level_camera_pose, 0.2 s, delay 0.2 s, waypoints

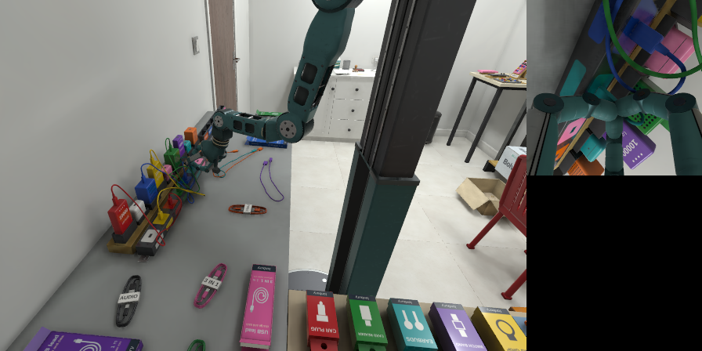R -272 521 916, -81 57 10, -57 -82 3, 0, tips 0 -5 133, 9 5 137, -9 5 136. Base. Camera 580, 1 53 85, 100 -1 0
R432630479419557510443418503000t500500500i500500500m500500500 B500500500

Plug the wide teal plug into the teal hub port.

R432631479420559510441419504010t500490504i505502500m495502500
